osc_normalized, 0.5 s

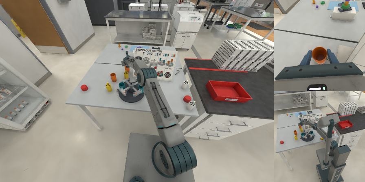R 851 360 110, 71 23 -67, 31 -95 -1, 53. Base. Head 6 50. Camera 1 158 689, 64 7 -77, 11 -99 0

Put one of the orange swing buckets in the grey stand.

[-0.274, -0.142, 0.525, -0.002, 0.000, 0.126, 0.23, 0.000, 0.000, 0.000, 0.000, 0.000]
